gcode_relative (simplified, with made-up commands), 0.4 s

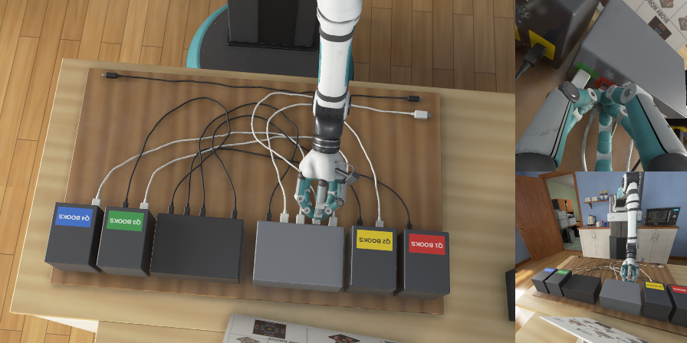R 718 141 64, 80 -3 -60, -22 -94 -25, 10, tips 0 -12 143, 9 -3 142, 6 9 142, -4 17 145, -14 -11 145. Base. Camera 1075 31 1412, -31 -2 -95, -7 100 0

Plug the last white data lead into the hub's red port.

G91 G1 X5.2 Y-0.7 Z2.1 A-0.3 B-1.6 C0.0 S20.2
M100 (thumb) 0.0 -9.5 6.0
M100 (index) 12.9 -3.8 7.0
M100 (middle) 7.2 9.6 7.2
M100 (ring) -9.1 10.8 8.0
M100 (little) -12.8 -3.8 7.9
